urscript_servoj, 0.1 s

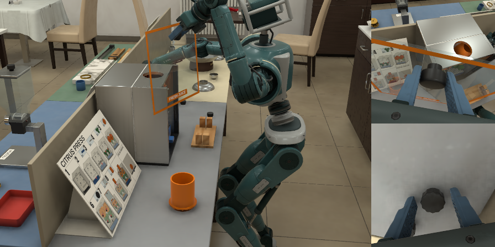R joints 87 30 -113 48 -75 70 -105, 605 -313 776, 0 0 -100, 86 51 0, 51. L joints 150 75 -82 91 -65 105 3, 343 388 1325, 66 -36 -67, -48 -88 -1, 35. Torso joints 330. Base. Camera 116 1893 1685, 12 -90 -41, -99 -13 -1
servoj([1.5140, 0.5291, -1.9731, 0.8321, -1.3057, 1.2207, -1.8390]) # right
rq_move(136) # right
servoj([2.6220, 1.3156, -1.4381, 1.5936, -1.1261, 1.8364, 0.0607]) # left
rq_move(174) # left
set_torso([0.330])
set_base([0.000, 0.000, 0.0000])

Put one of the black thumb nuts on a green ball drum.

servoj([1.5138, 0.5320, -1.9735, 0.8344, -1.3066, 1.2196, -1.8394]) # right
rq_move(229) # right
servoj([2.6238, 1.3151, -1.4363, 1.5932, -1.1259, 1.8356, 0.0617]) # left
rq_move(255) # left
